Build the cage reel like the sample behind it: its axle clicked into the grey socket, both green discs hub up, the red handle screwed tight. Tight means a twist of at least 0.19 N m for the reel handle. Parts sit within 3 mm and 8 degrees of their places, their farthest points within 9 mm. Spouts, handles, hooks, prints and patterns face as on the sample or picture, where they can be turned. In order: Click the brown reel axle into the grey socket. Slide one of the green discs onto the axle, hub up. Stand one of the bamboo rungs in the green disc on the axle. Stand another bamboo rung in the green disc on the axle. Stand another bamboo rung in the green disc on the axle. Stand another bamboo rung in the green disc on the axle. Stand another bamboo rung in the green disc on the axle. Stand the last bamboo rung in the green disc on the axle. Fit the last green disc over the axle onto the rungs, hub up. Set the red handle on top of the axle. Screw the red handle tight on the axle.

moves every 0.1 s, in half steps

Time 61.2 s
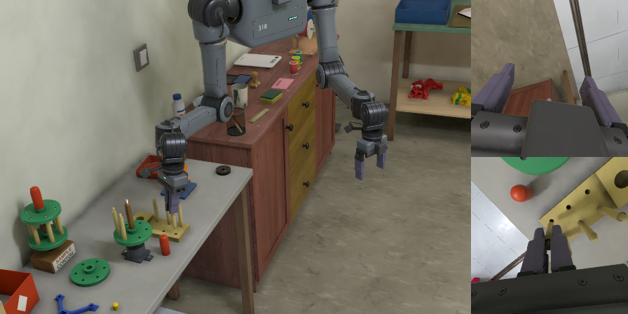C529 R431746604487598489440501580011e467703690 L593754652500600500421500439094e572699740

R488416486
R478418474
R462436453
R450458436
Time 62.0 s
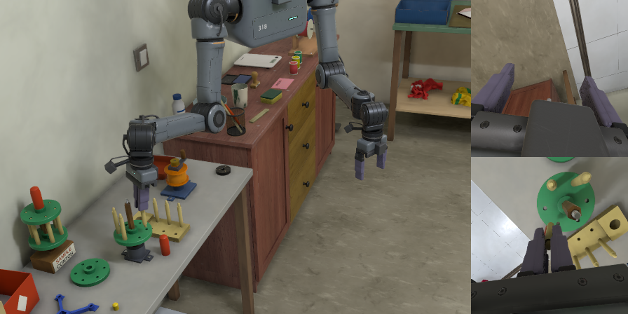C529 R413730581487599490440500580011e462698660 L593754652500600500421500439094e572699740

R469514460
R487524482
R497520497
R500506500
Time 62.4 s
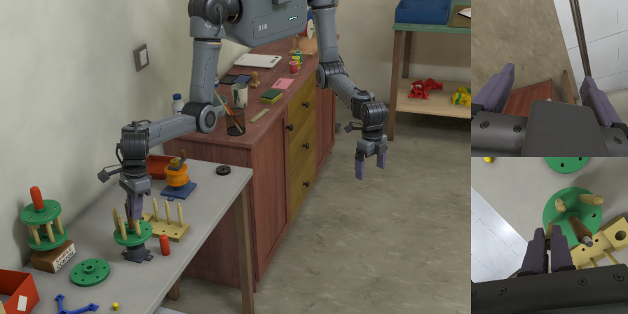C529 R410733577487599490440500580011e454696658 L593754652500600500421500439094e572699740

hold
hold
R501508499503500503500
R500514497504500504500
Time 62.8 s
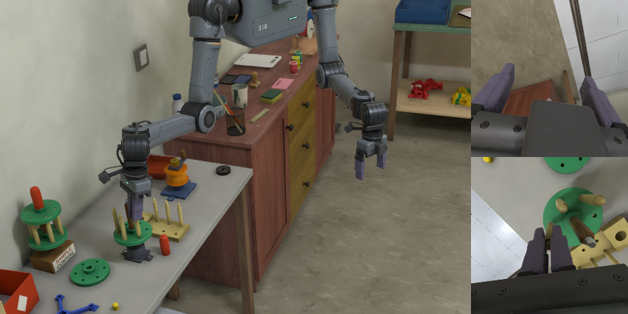C529 R410734577486598490440499580011e454696658 L593754652500600500421500439094e572699740

R499516499
R501518499
R503522503
R503526506
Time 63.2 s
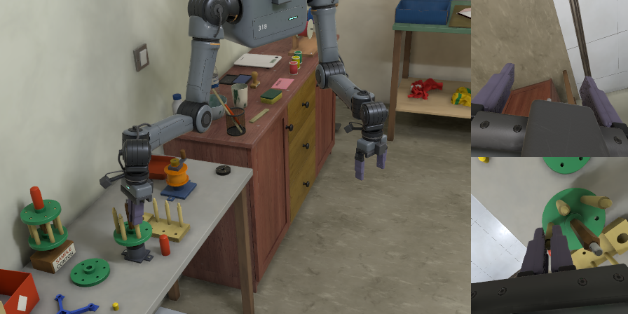C529 R410737576484598491440498580011e451696660 L593754651500600500421500439094e572699740

R506528508
R509534511
R509536511
hold
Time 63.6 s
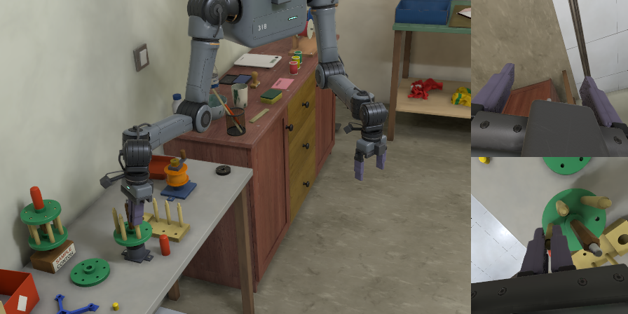C529 R410738576484598490440498580011e451696661 L592754651500600500421500439094e572699740

hold
R510540512
R512544514
hold
hold
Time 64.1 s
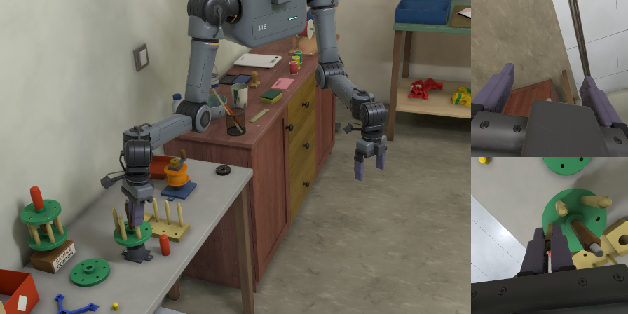C529 R410738576483598490440498580011e450697662 L592754651500600500421500439094e572699740

hold
R506520508503500497500
R501504501501500499513
R500502500
R500500500500500500500
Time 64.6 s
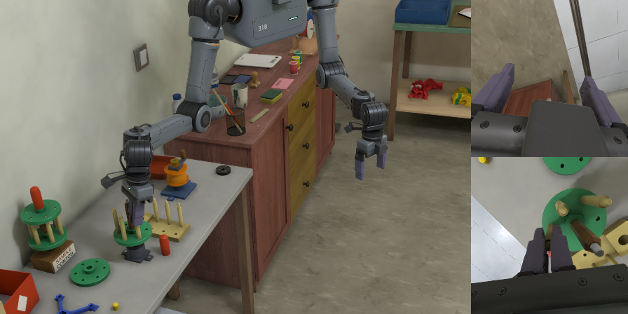C529 R410738576483598490440498580011e450697661 L593754652500600500421500439094e572700740

hold
hold
hold
R499498499
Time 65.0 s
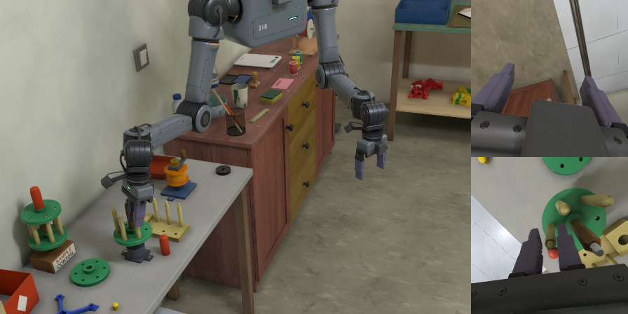C529 R410738577483598490440498580024e450697661 L593754652500600500421500439094e572699740

R500482500
R500462500
R501438501501500499500
R502422507
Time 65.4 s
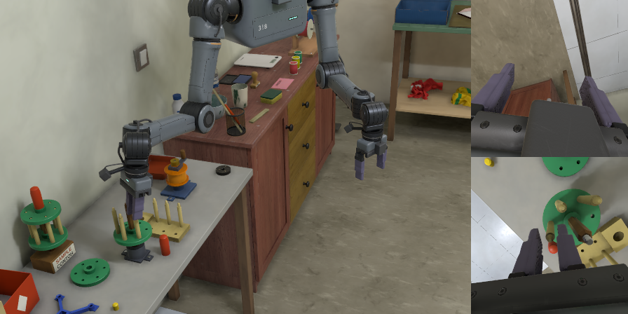C529 R410732577483598490440498580024e454696658 L593754652500600500421500439094e572699740

R505434535
R509458569501500499500
R511486590
R511508596
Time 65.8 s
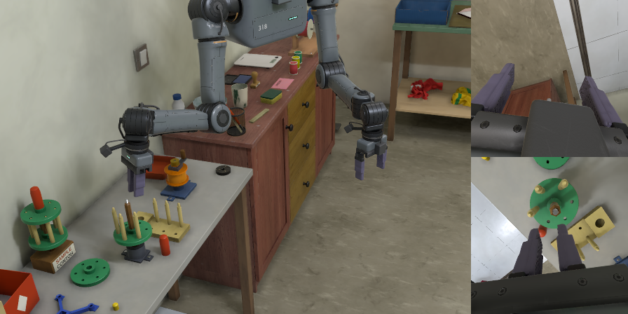C529 R411719589484598490440498580024e468697658 L593754652500600500421500439094e572699740

R509532592499500499500
R509550586
R509562578501498499500
R506568569
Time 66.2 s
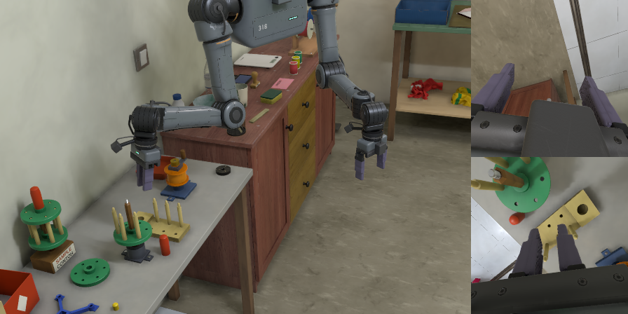C529 R414729608485598489439500579024e478701672 L593754652500600500421500439094e572699740

R506568564
R506564558
R505548544
R504532528
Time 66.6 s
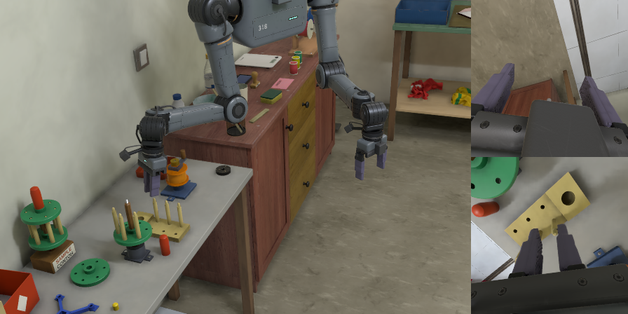C529 R415743621486598490439499579024e479702688 L593754652500600500421500439094e572699740

R502516513
hold
hold
hold
hold
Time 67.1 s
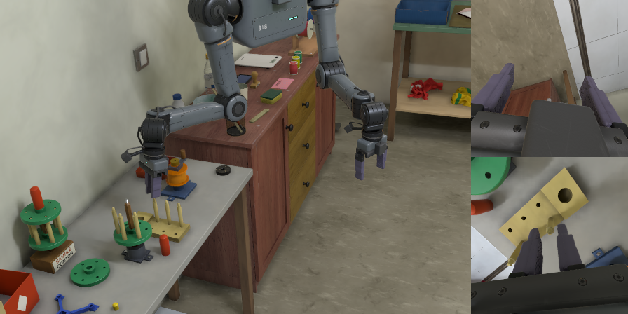C529 R415745623486598490439499579024e479702690 L593754652500600500421500439094e572699740

R500514500
R501530499500502497500
R499542499
R500544497
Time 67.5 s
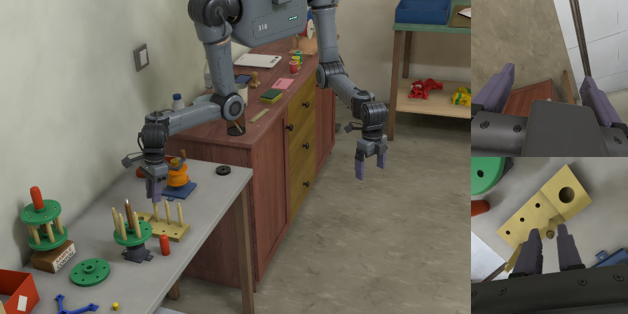C529 R415750622487599490440500580024e474702694 L593754652500600500421500439094e572699740

R499538501
R501528501
R501514499
R500504500
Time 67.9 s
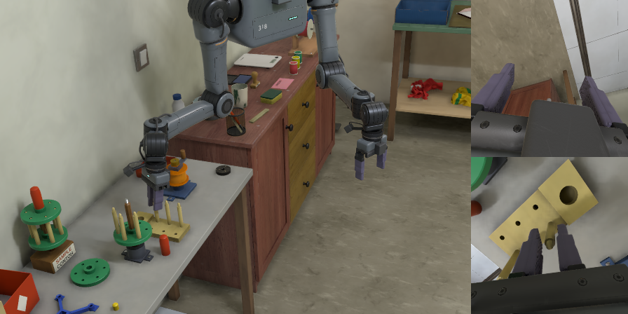C529 R415757622487599490440500580024e467702700 L593754652500600500421500439094e572699740

R500500500
R500500500500500500476
hold
R500500500
hold
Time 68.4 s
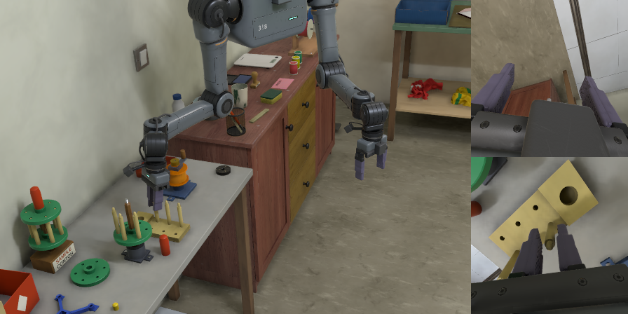C529 R415757622487599490440500580023e467702700 L593754652500600500421500439094e572699740

hold
hold
hold
hold
R500496500
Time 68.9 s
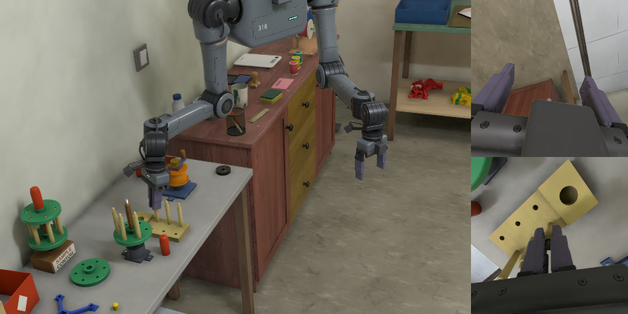C529 R415757622487599490440500580011e467702700 L593754652500600500421500439094e572699740

R500478500
R500454497
R500426494
R496408490
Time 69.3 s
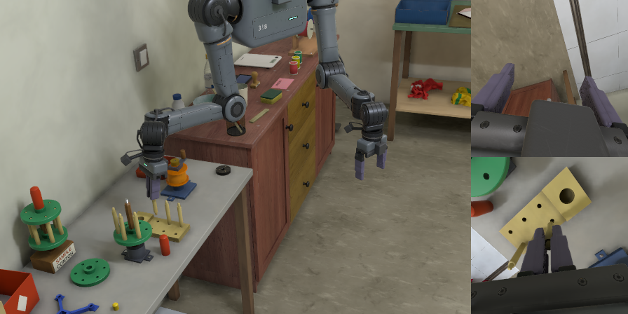C529 R415744622487599489440501580011e478702690 L593754652500600500421500439094e572699740

R482408472
R466420451
R450448428
R444476414
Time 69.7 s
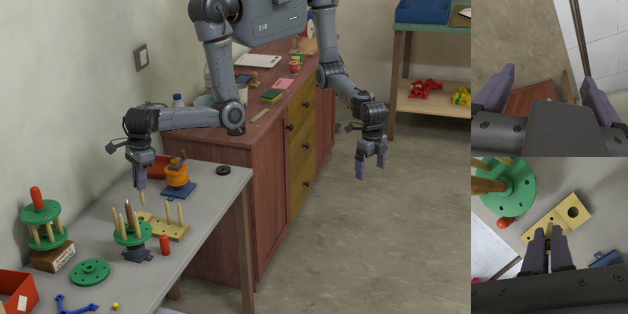C529 R407730609487599490440500580011e477700669 L593754651500600500421500439094e572699740

R444492411
R450500416
R466514443
R482524472
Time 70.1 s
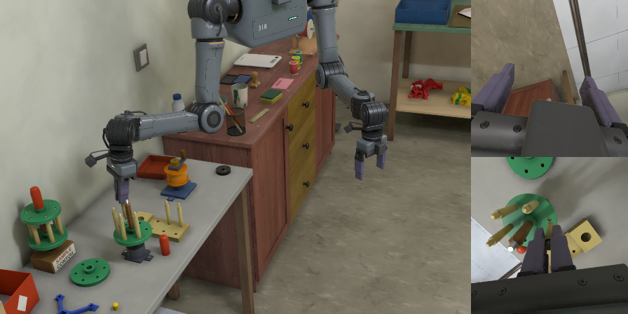C529 R397731594487599490440500580011e460698661 L593754651500600500421500439094e572699740

R494520492
R500508497
hold
hold
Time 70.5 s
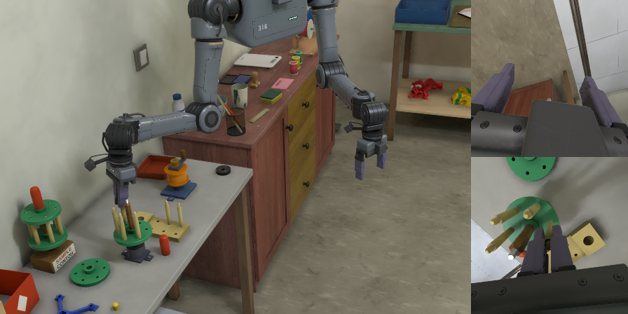C529 R397733593487599490440500580011e457698662 L593754651500600500421500439094e572699740

R500508503497500500500
R499516504496500499500
R499518501
R500518500499500499500
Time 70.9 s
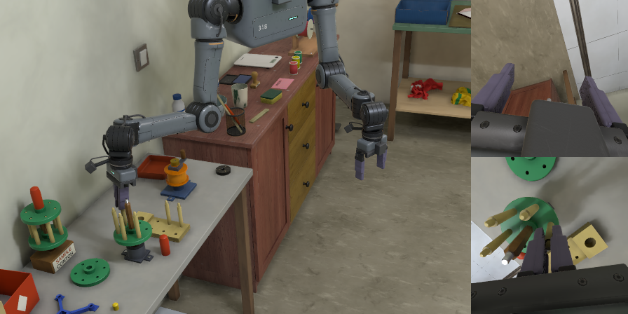C529 R397736593487598488440502580011e457699664 L593754652500600500421500439094e572699740

R503522503
R504526504
R506528506
R509534508
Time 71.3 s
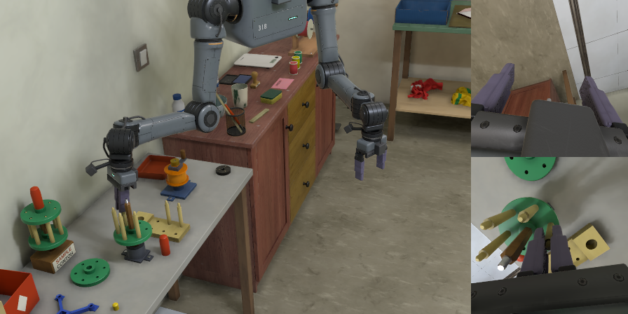C529 R397738594487598488440502580011e456699666 L592754651500600500421500439094e572699740

R510536510
hold
R510536510
hold
R509534508
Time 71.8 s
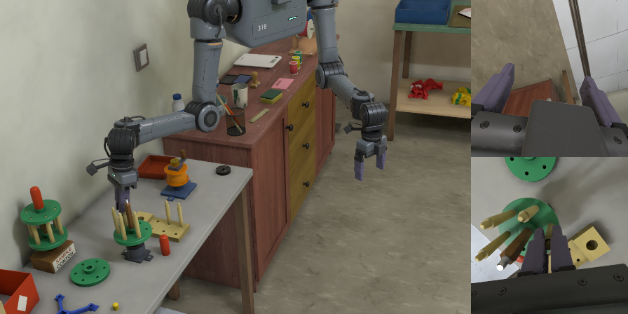C529 R397738594486598487440503580011e456699667 L592754651500600500421500439094e572699740

R504518504501500499500
R501504501500500500513
R500502500
hold
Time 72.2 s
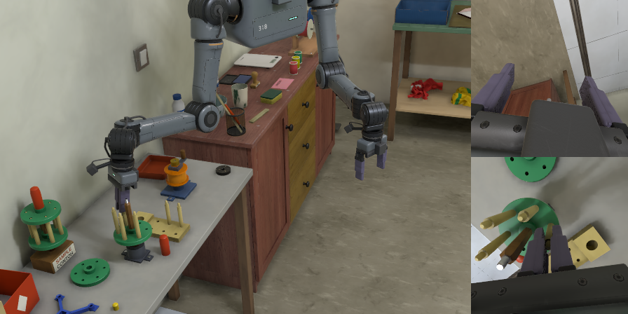C529 R397738594486598486440502580011e456699667 L593754652500600500421500439094e572700740

hold
hold
hold
R500496500
R500478500
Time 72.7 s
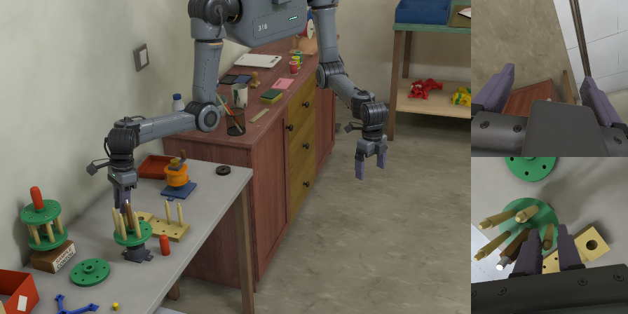C529 R397737594486598487440502580024e456699667 L593754652500600500421500439094e572699740

R504462501
R524462512
R550476526503500500500
R572506538
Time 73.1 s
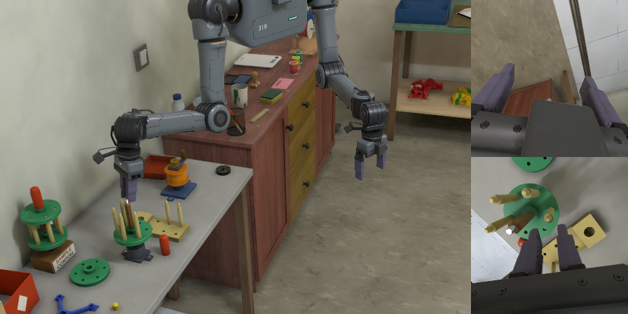C529 R402730596486598487440502580024e465699664 L593754651500600500421500439094e572699740

R583532543
R588542547503498500500
R586542546
R583540543
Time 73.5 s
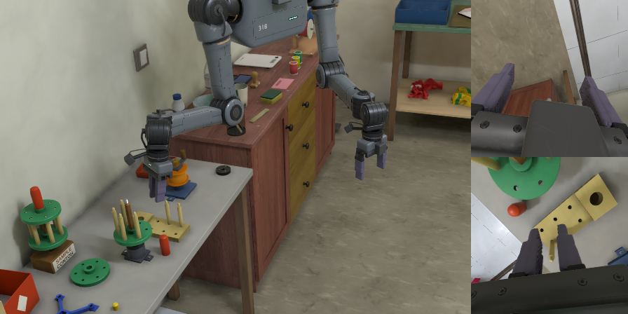C529 R424739607486598488439501580024e476702681 L593754652500600500421500439094e572699740

R579538542
R560530532501500499500
R539520520
R519508507
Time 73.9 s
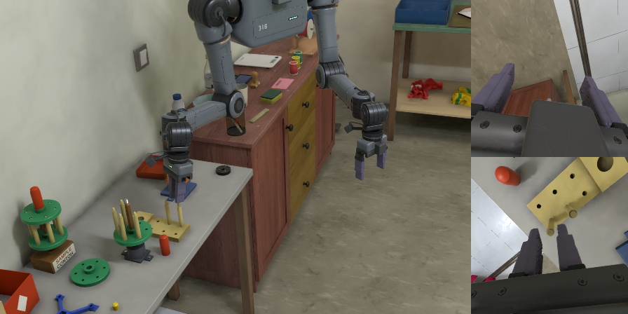C529 R435745614486598489440500580024e477702695 L593754652500600500421500439094e572699740

R506502503
R501500501500500500500
R500500500
hold
hold
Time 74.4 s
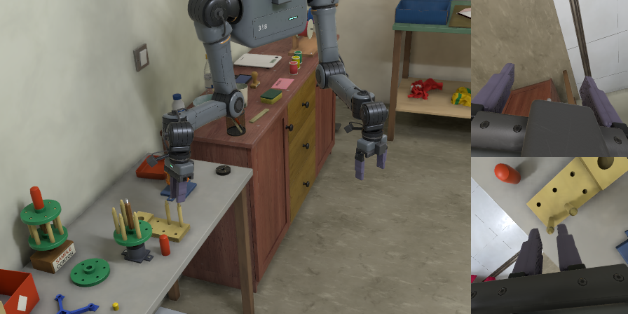C529 R436745614486598489439500580024e477702696 L593754652500600500421500439094e572699740

hold
R500516500
R499530499
R497540500
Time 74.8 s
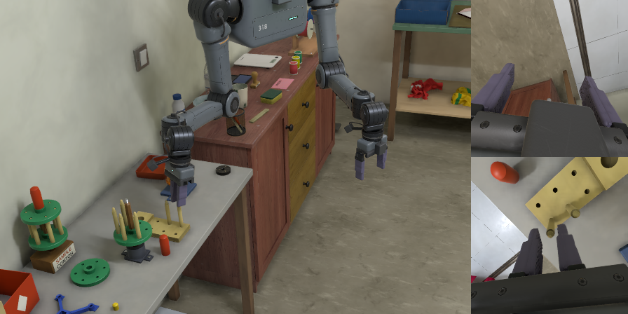C529 R436748614486598489439500580024e473702698 L593754652500600500421500439094e572699740

R499544499
R499538499
R500528500
R500514500500500500500
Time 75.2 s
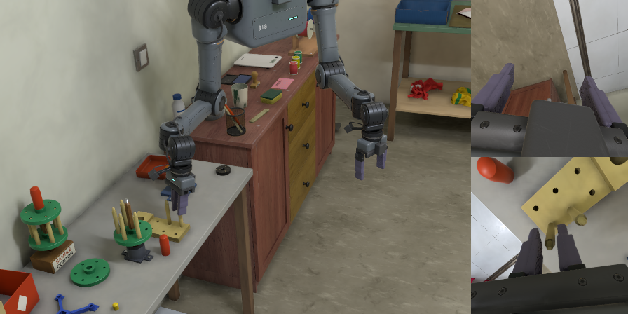C529 R435757614486598489440500580024e461701702 L593754652500600500421500439094e572699740

hold
hold
R500500500500500500476
hold
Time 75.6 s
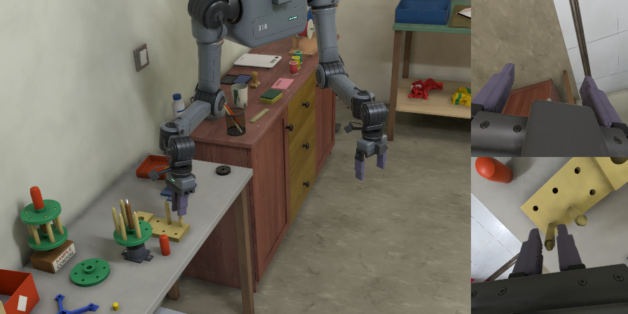C529 R435757614486598489440500580024e460701702 L593754652500600500421500439094e572699740

R500500500
hold
hold
hold
R500496500
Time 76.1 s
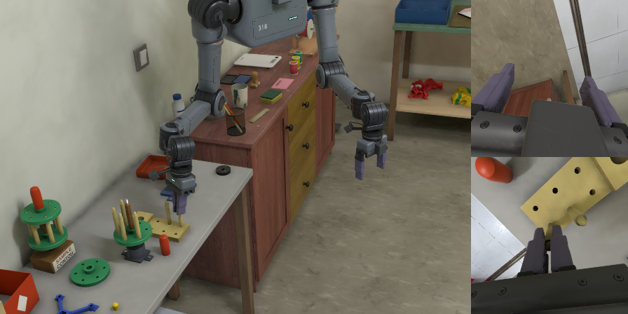C529 R435757614486598489440500580011e460701702 L593754652500600500421500439094e572699740

R500482500
R501464499
R501442499
R498422496
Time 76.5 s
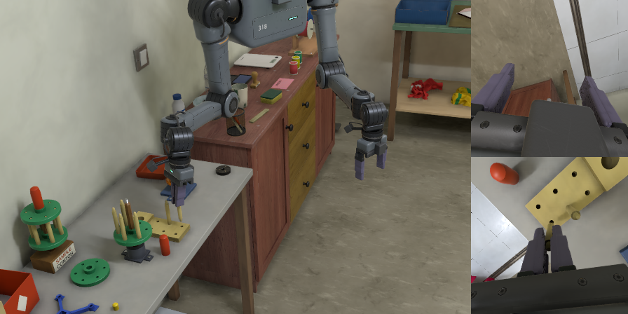C529 R435749614486598489439500580011e472702698 L593754652500600500421500439094e572699740

R491416486
R478418474
R461436454
R449458438
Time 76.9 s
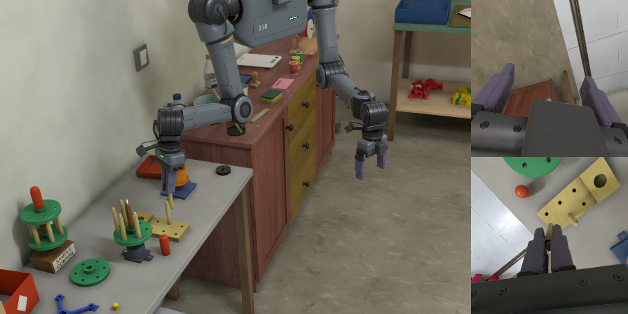C529 R429731606486598489440500580011e483701681 L593754652500600500421500439094e572699740

R443478429
R443492426
R446500429
R453504439500500500500
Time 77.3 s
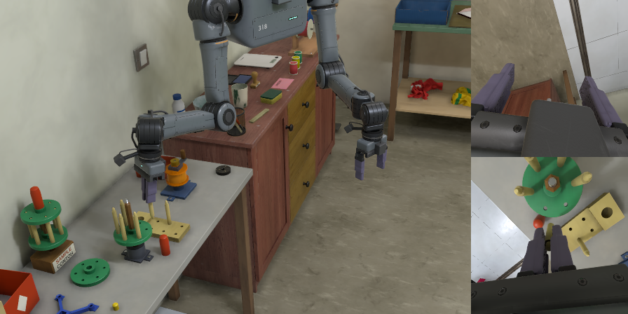C529 R417730590486599490440499580011e470700666 L593754652500600500421500439094e572699740

R468514461
R487522482
R497518497
hold
